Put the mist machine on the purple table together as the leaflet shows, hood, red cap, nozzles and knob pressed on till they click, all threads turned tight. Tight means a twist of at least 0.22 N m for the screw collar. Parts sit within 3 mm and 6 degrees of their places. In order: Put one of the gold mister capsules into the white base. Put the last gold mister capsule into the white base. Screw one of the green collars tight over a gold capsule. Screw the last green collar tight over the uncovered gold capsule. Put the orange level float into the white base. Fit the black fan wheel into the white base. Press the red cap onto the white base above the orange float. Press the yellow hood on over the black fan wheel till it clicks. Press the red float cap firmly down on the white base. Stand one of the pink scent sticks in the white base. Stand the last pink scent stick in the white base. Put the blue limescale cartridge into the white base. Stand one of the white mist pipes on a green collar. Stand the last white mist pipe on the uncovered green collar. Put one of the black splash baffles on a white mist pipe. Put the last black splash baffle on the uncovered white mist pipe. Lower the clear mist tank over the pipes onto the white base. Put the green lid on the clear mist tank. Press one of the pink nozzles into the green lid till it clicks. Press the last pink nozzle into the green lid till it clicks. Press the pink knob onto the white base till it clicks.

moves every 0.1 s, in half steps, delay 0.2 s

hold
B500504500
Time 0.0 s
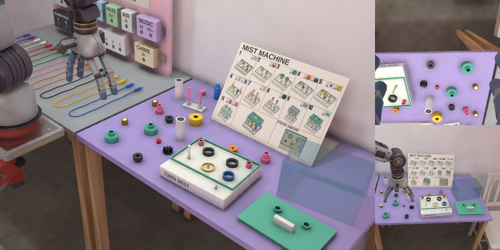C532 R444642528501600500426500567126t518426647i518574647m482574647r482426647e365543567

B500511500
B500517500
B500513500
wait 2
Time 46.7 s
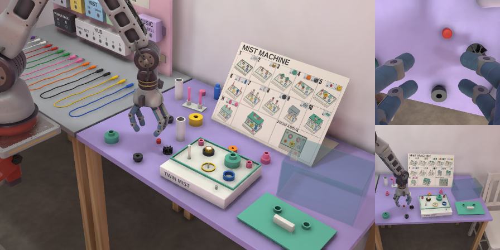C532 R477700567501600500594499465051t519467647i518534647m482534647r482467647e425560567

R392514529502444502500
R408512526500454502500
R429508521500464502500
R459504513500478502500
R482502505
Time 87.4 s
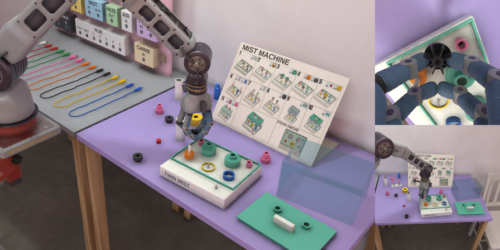C532 R518693547500600500586500550018t519484646i518518646m482506642r482493642e442574557

R540490463500414500500
R531492458500414500500
R525492452500414500500
R519506451500420500500
R517520449500428500500
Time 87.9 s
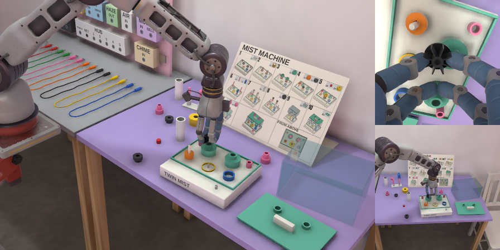C532 R528690539500600500529500596018t519484646i518518646m482506642r482493642e447580553

R511536459500450500500
R508544475500476500500
R503538490
R502520498
hold
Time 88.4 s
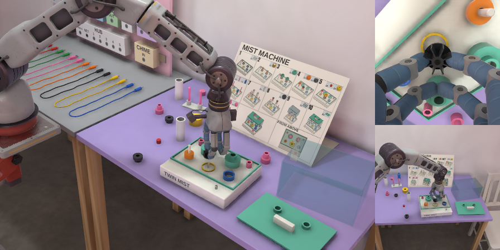C532 R532696528500600500478500597018t519484646i518518646m482506642r482493642e452587547

hold
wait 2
R498502498500498500500
R496506498498498500500
R496510498
R500512500
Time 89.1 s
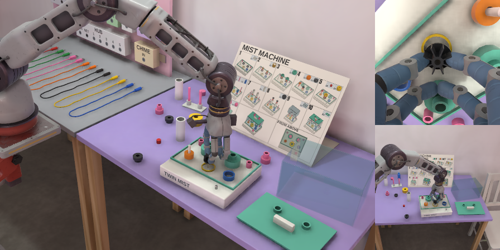C532 R532699528500600500477500597018t519484646i518518646m482506642r482493642e452589546

R500512498
R500512500
R500512500
R500514500
R500512500
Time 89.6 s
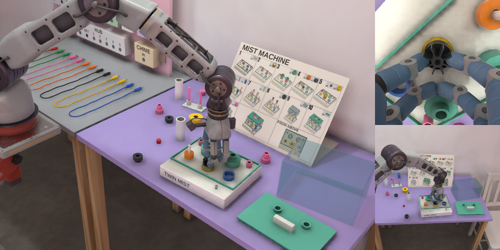C532 R531701527500600499477501597018t519484646i518518646m482506642r482493642e453589546

R500510500
R500508500
hold
hold
hold
